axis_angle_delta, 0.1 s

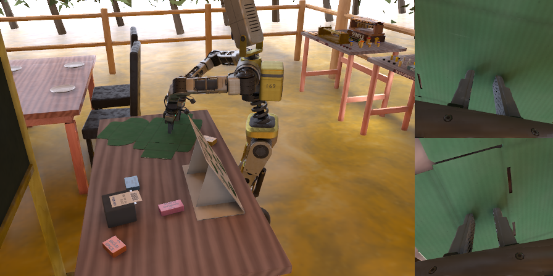R 485 -184 18, 15 14 -98, -1 99 14, 29. L 488 -22 18, 15 -13 -98, 4 99 -13, 30. Base. Camera -50 1798 906, 16 -88 -45, -99 -17 -2

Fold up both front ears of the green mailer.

right position: -0.2 -0.5 -0.6; rotation: -0.33 0.90 -0.28 0.7; gripper: 3.0
left position: -0.1 -0.4 -0.4; rotation: -0.91 0.40 -0.13 1.0; gripper: 3.0
base: 0.0 0.0 0.0
